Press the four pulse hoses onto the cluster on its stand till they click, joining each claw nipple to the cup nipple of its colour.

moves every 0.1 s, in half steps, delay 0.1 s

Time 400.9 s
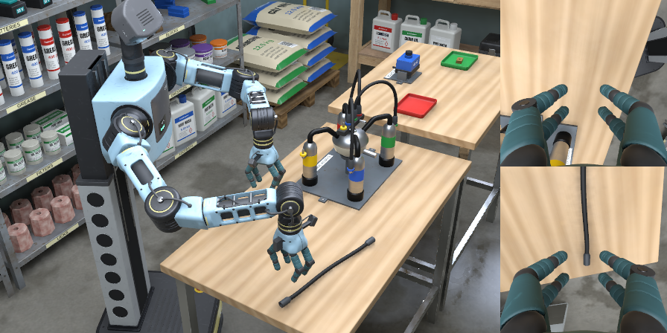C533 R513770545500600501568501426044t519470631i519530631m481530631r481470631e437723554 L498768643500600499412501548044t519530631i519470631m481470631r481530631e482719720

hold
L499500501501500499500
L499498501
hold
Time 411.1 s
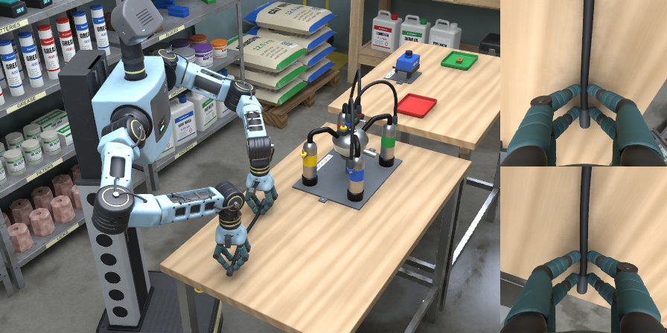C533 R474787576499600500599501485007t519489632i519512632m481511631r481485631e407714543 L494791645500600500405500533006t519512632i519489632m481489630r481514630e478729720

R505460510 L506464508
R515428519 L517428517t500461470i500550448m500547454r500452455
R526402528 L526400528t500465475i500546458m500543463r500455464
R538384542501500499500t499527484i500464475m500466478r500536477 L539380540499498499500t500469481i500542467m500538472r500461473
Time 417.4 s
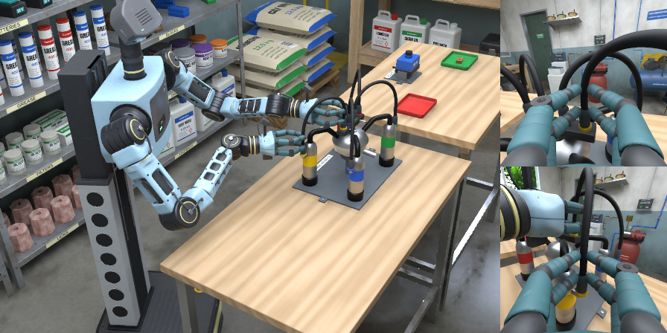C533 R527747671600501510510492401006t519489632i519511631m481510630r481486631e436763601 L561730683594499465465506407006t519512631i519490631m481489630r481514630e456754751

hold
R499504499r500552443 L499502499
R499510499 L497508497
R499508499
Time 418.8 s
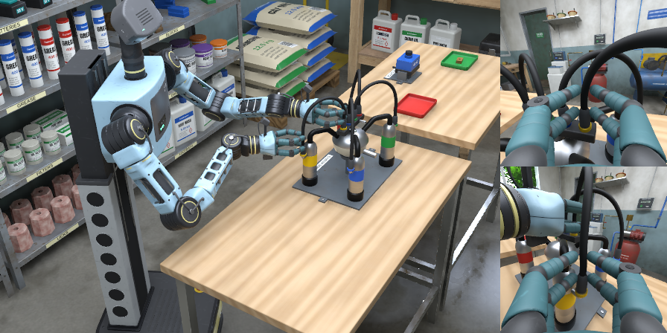C533 R527748671600502509510492401035t519472632i519524631m481524631r481474631e437762600 L561731683594500465465506407035t519528631i519477631m481478630r481525631e455754751

Rt500489500i500517500m500516500r500485500 Lt500511500i500483500m500479500r500515500
Rt500498500i500505500m500505500r500496500 Lt500502500i500491500m500479500r500504500
Rm500499500 L501498508t500497500i500494500m500480499
R492496503i500498500m500498500r500502500 L495496512m500479500
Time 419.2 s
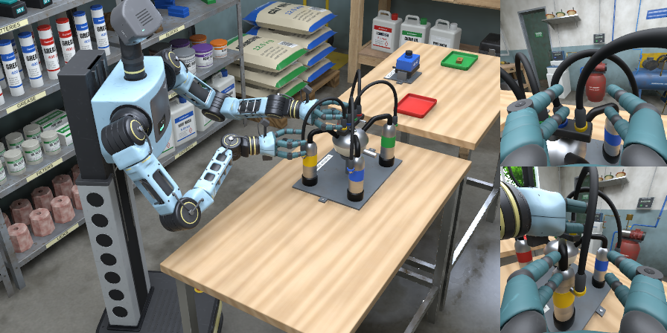C533 R527748671600502509510492401062t518461631i519540631m481540631r481461631e437762600 L560731681593500464464505407059t519539631i519464631m481471630r481539631e455754751

R480492501t500501500 L485492516i500494500m500478500
R464486498i500499500 L469488526i500494500m500477499
R452482497 L454488537i500499500m500477499e473498543
R445480496 L442496550i500502500m500495500e455498559
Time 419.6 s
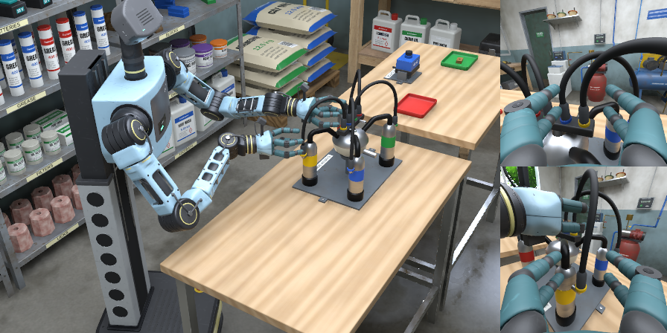C533 R523746671600502510510492401061t518462631i519539631m481539631r481462631e435763599 L556729685594500465465505407063t519538631i519459631m481451630r481538631e453754755

R443480495 L437506565i500503500m500509501e442494572
R447478493 L444510584i500503500m500512501e434486581
R451474494 L455510599m500510501e432474586
R456472496 L468506608e434462586
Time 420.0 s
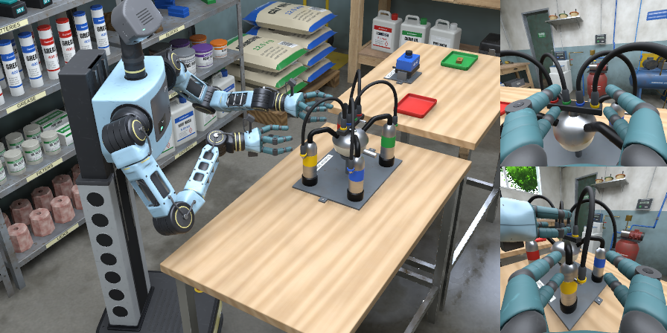C533 R514743670599502510510492401060t518462631i519538631m481539631r481462631e431764597 L547731698594500465465506407061t519538631i519461631m481459631r481538631e442752768

R460470497 L478502606e440456577
R469474496 L484498587e451460558
R477480496 L488498562e464468540
L492498533
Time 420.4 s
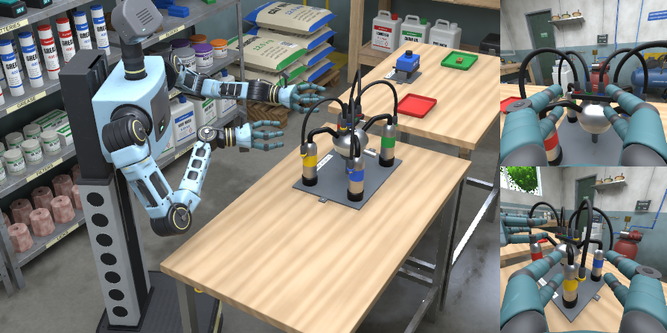C533 R508738670600502510510492401060t518462631i519538631m481539631r481462631e430765597 L544731714593500464464506407060t519538631i519462631m481462631r481538631e433745780

R493494496
hold
hold
hold
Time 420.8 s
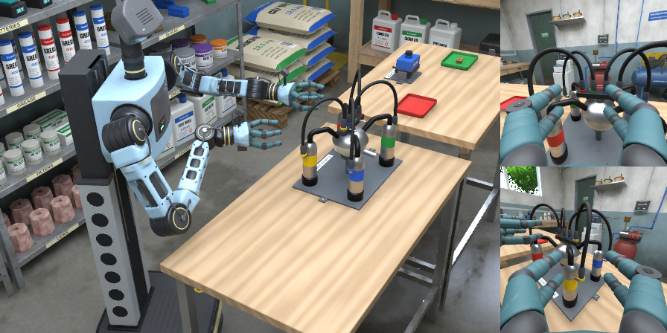C533 R508738669600502510510492401060t518462631i519538631m481539631r481462631e430765597 L544731716594500465465506407060t519538631i519462631m481462631r481538631e432744781

hold
hold
hold
hold
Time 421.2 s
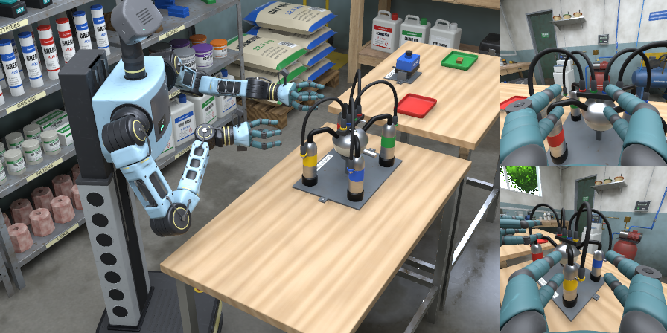C533 R508738669600502509510492401060t518462631i519538631m481539631r481462631e430765597 L544731716594500465465506407060t519538631i519462631m481462631r481538631e432744781

hold
hold
hold
hold
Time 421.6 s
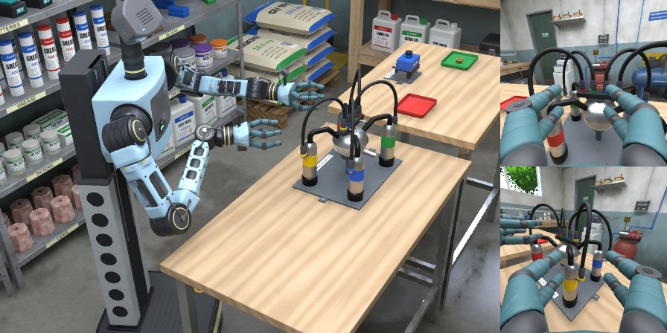C533 R508738669600502509510492401060t518462631i519538631m481539631r481462631e430765597 L544731716594500465465506407060t519538631i519462631m481462631r481538631e432744781

done
